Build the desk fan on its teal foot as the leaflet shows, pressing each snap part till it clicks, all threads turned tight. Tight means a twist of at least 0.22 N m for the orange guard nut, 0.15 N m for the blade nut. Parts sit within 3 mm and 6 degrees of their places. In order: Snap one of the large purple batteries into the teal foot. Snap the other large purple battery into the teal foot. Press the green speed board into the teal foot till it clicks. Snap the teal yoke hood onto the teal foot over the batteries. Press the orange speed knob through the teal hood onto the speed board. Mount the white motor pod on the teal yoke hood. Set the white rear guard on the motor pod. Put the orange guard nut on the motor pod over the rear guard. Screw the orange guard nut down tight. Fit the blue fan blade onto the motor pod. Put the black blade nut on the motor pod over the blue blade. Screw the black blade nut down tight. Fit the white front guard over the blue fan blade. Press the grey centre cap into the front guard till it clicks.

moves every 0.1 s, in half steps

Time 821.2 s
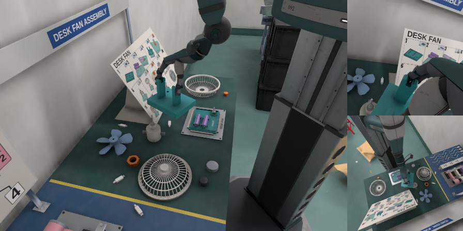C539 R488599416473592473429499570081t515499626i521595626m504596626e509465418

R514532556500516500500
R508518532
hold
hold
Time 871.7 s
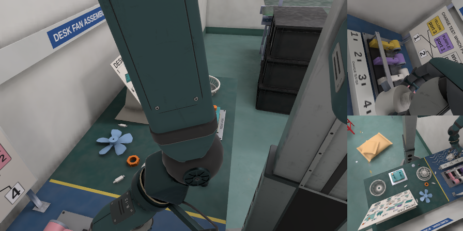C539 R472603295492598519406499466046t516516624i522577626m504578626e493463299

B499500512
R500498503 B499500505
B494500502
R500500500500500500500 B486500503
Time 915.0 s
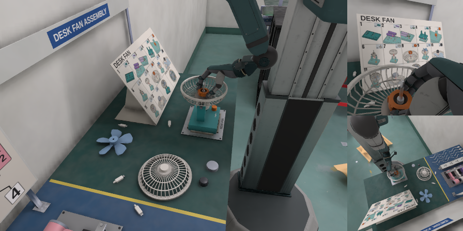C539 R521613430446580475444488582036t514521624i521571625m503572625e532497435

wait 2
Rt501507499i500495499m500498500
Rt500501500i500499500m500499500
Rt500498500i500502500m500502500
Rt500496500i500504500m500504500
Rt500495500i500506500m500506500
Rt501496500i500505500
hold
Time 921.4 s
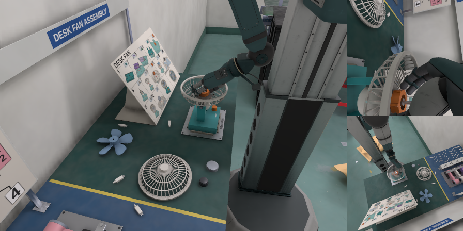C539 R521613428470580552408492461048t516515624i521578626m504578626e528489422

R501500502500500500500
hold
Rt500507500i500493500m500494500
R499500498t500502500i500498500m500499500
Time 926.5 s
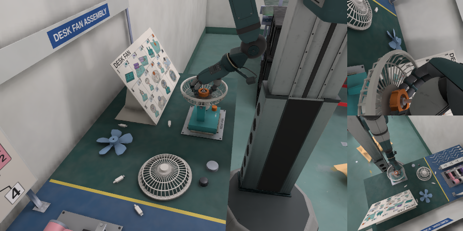C539 R520613428489594532401493487038t514519624i521574625m504571625e530481424

R496496511437572492500t502507499i500496499
R498496510441574504500t501512498i500492499m500497499
R502498509447574514500
R505500509450572527500m500496499
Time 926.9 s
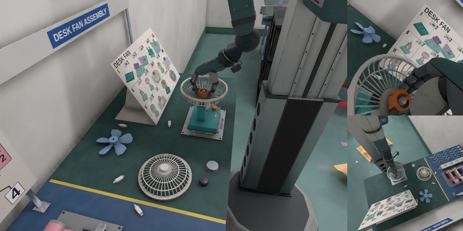C539 R520613429491599493410495543036t513521624i521572625m504571625e532476429

R509500508453570541500t503512498i499492499
R512500506456566556500t503513498i499491498
R515502506459558561500
R511500504474534541500i500490498
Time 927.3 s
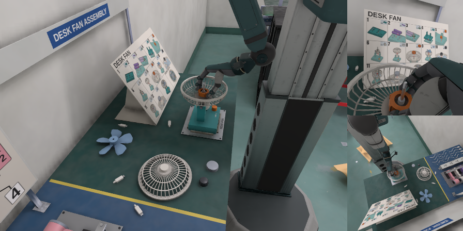C539 R521613429449582475442488580035t514521624i521573626m504570625e531493434

R504500502491512518500
R501500502
hold
Rt502510498i500494499m500497499
Rt501503500i500498500m500499500
Rt500499500i500501500m500501500
Rt500497500i500503500m500503500
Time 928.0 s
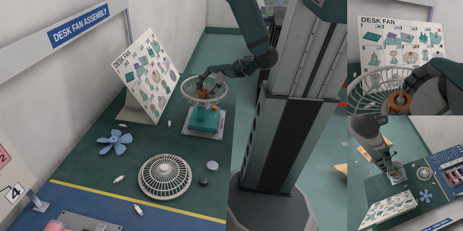C539 R521613429445580475444487582038t514519625i521573626m504571626e532497434

Rt500495500i500505500m500505500
Rt501495500i500506500m500507500
Rt501497500i500503500
hold
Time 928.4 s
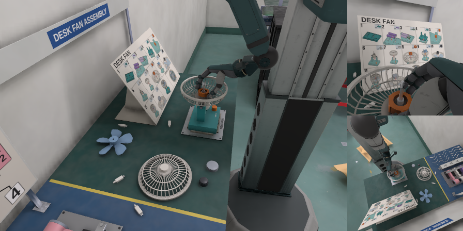C539 R521613429445580475444487582049t515515625i521578626m504578626e532497434

R499498498503496495500
R493498498520476471500
R489498496534454447500
R488496494543440442500
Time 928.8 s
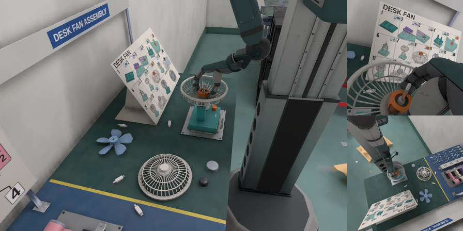C539 R520613429472594482424490564049t515515625i521578626m504579626e532487433

R491496492545432451500t500501500m500499500
R494498492548428464500
R497498490551426477500
R500500490556426490500
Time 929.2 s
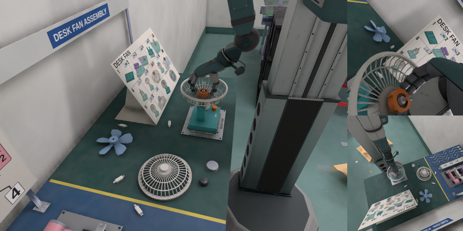C539 R520613429497599513401495513048t515516625i521578626m504578626e532476428

R503502487561428502500
R506504488565432514500
R508504488566438518500
R508502494544462513500
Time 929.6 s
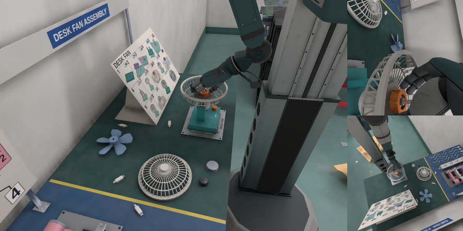C539 R520613428473582550408492463048t515516625i521578626m504578626e529486423

R503502497
R500500500503498503500
R500500500
hold
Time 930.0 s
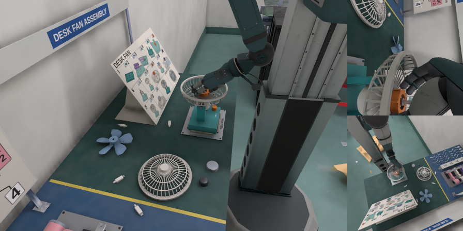C539 R520613428470580552409492460048t515516625i521578626m504578626e528489422

Rt500506500i500493500m500494500
Rt500502500i500498500m500499500
R502502499t501506499i500497499m500498499
R500502500499500498500t501510498i500495499m500499499
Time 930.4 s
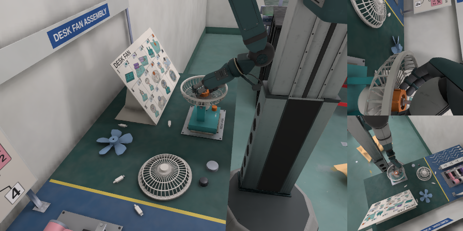C539 R521614428470580552409492460041t515519624i521575625m504575625e528489422

R498500501493504498500t501513498i500493499m500497499
R494496505468526490500t500511498
R491496508442552480500t500511498i499491498m500496499
R490496510432566483500t501511498i499490498m500496499
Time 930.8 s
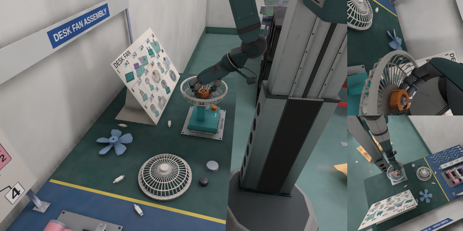C539 R520614428490594532401494487035t514522624i521573625m504572624e530481424

R493496511437572492500m500496500
R499498511441574504500t502509499i500492499m500498501
R502498512447574514500t502507499i500494499m500500501
R506498511450572527500
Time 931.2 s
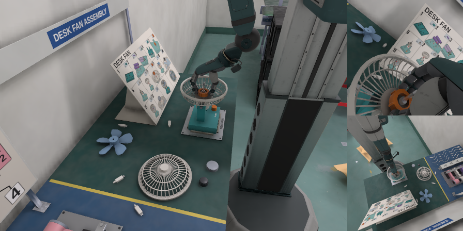C539 R520613429491599493410495543035t514522624i522573625m504571625e532476429

R509500508453570541500t502508499i499493499
R512502506454566555500t503510498i499492498m500498499
R515502506458558562500t503511498i499491498
R511500504476534543500t503511498i499490498
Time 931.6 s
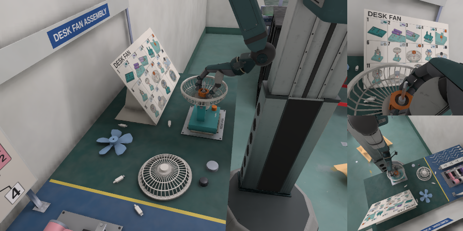C539 R521613429449582475442488580035t515522624i521574625m504571625e531493434

R504500502491512518500
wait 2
Rt501507499i499494499m500499500
Rt500502500i500498500
Rt500499500i500501500m500501500
Rt500497500i500503500m500503500
Rt500495500i500505500m500506500
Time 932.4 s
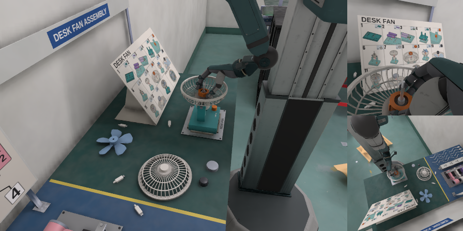C539 R521613429445580475444487582039t515520624i521575626m504572625e532497434

Rt500495500i500505500
Ri500502500m500504500
hold
R500500500503496495500
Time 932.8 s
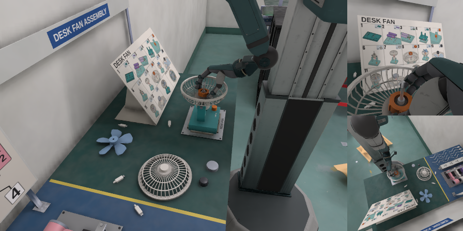C539 R521613429445580475444487582048t515515624i521579626m503578625e532497434

R493498498520476471500
R489496496534454447500
R488496494543438442500
R491498492545432451500
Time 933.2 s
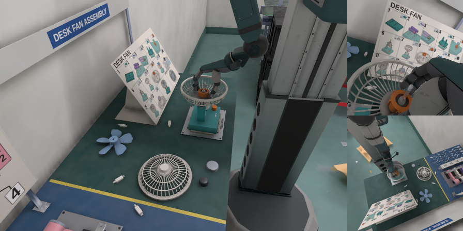C539 R520614429478596485420491559049t515515624i521579626m503578625e532482432

R494498492548428464500
R497498490551426477500
R500500490555426492500
R503502487560428501500
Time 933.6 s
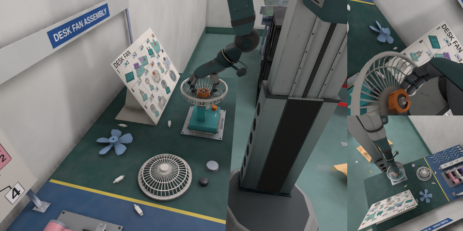C539 R520614429496598518400495506049t515515624i521579626m503578625e532477427

R507504489565432514500
R508504488566438521500
R507502492543462514500
hold
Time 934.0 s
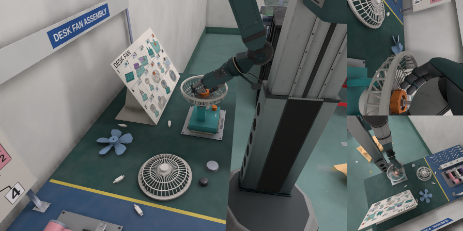C539 R520613428472581551408492461049t515515624i521579626m503578625e528488422

R501500502501498502500
hold
R502500499500500500500t500507500i500494500m501495501
Rt500502500i500497500m501498501
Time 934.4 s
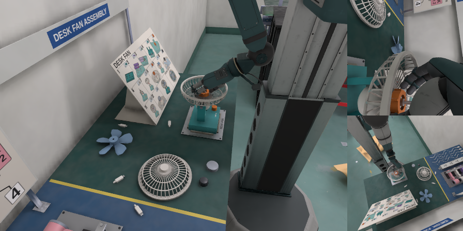C539 R520613428471581551408492461048t515515624i521578626m504578625e528489422

Rt501506500i500497500m500499500
Rt501510498i500496499m500499499
R498500501494504499500t501514498i499494499m500498499
R494500505468526490500t501512498
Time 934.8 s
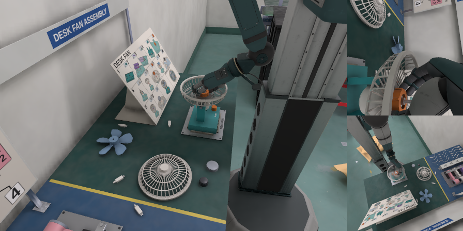C539 R521613428472581551408492462038t515521624i521573625m504575625e528489422

R489496509444552481500t501513498i500493499m500496499
R489496512433566484500t502513498i500493499m500495499
R492498512437572492500
R496498511441574504500m500497500
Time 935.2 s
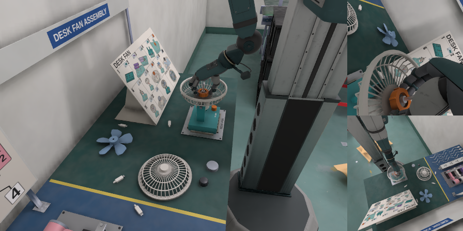C539 R520614428496599516400495508036t514521624i521572625m504573624e532477427

R499498511444576514500m500498500
R503500510449574529500
R508500509453570541500
R511502507454566555500
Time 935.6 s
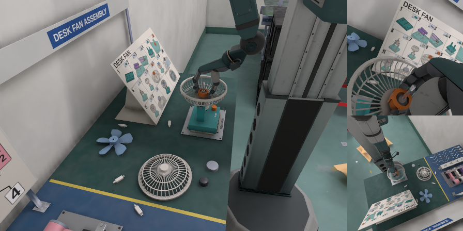C539 R520613429477596483421492561036t514522624i521573625m504573625e532482432

R512504508459558561500
R511502507476534543500
R505500503491512518500
hold
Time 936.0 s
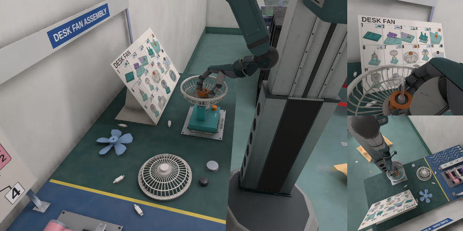C539 R521613429445580475444487582036t515521624i521573625m504573625e532498434

R498500501
Rt501510498i499494499m500499500
Rt500503500i500498500
Rt500499500i500501500m500501500
Rt500497500i500503500m500503500
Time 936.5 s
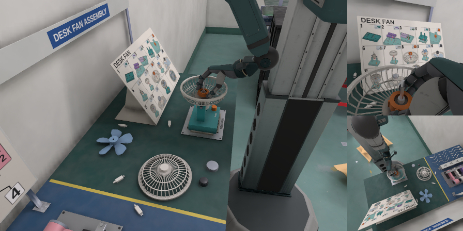C539 R521613429444579475445487582039t514519625i522573626m504573625e532498434

Rt500496500i500506500m500506500
Rm500503500
hold
Rm501500500
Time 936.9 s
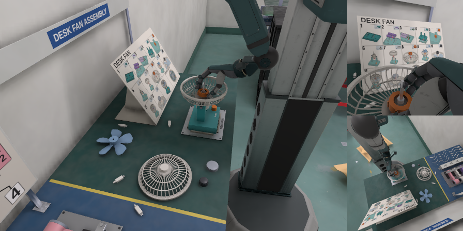C539 R521613429444579475444487582047t514516625i522578626m504577625e532498434

R499500498503496495500m500501500
R493498498519476469500t501499500m500501500
R487496497536452445500i499500500
R488496494543438442500
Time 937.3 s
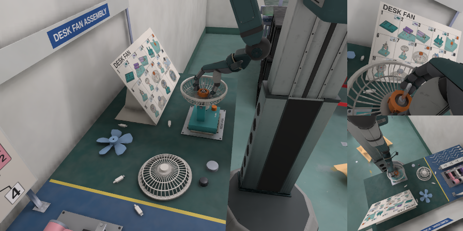C539 R520613429473594482424490564048t515515625i521578626m504578625e532487433

R491498492545432451500
R495498491548428464500
R497498490551426477500
R500500490556426490500
